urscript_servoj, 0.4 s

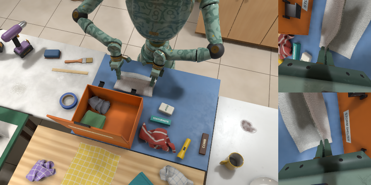R joints 42 46 -75 115 47 -76 3, 419 -155 68, 44 18 -88, 89 0 45, 3. L joints 63 27 -101 109 50 -82 28, 420 54 71, 45 -15 -88, -89 0 -46, 3. Torso joints 409. Base. Camera 1169 197 1368, -46 -14 -88, -25 97 -2
servoj([0.7321, 0.7963, -1.3170, 2.0064, 0.8181, -1.3180, 0.0454]) # right
rq_move(249) # right
servoj([1.1060, 0.4778, -1.7641, 1.8940, 0.8716, -1.4249, 0.4900]) # left
rq_move(249) # left
set_torso([0.409])
set_base([0.000, 0.000, 0.0000])

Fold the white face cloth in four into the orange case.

servoj([0.6489, 0.8120, -1.3303, 2.0358, 0.6223, -1.2786, 0.0987]) # right
rq_move(255) # right
servoj([1.0321, 0.4737, -1.7938, 1.9281, 0.7087, -1.4787, 0.5848]) # left
rq_move(255) # left
